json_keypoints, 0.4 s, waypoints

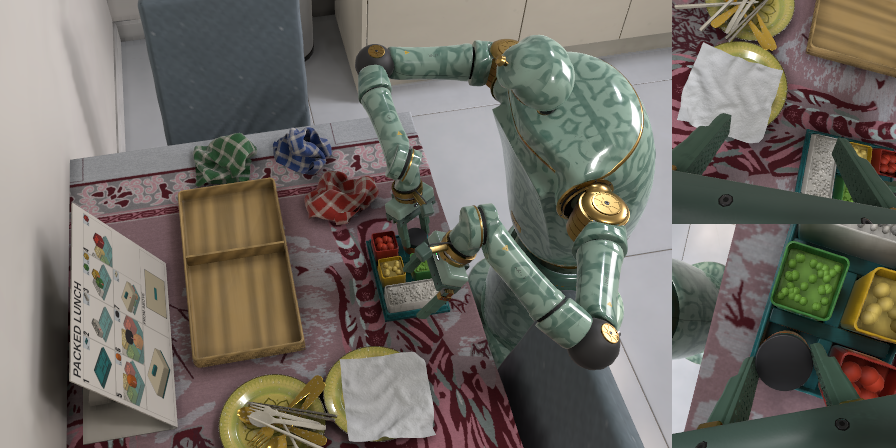R 437 23 52, -11 24 -96, 90 43 0, 51. L 532 280 234, 50 -4 -86, -7 -100 1, 100. Base. Camera 910 1129 1629, -15 -59 -79, -96 26 -1
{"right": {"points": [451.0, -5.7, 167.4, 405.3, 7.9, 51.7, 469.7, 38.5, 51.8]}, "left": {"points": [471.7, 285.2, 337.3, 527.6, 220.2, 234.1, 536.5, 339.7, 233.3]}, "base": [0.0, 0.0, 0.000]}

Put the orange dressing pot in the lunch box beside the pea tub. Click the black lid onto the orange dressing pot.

{"right": {"points": [451.3, -6.3, 167.4, 401.0, 5.5, 51.7, 474.3, 40.9, 52.1]}, "left": {"points": [471.5, 285.1, 337.4, 527.4, 220.4, 234.2, 536.3, 339.4, 233.4]}, "base": [-0.2, -0.2, 0.000]}
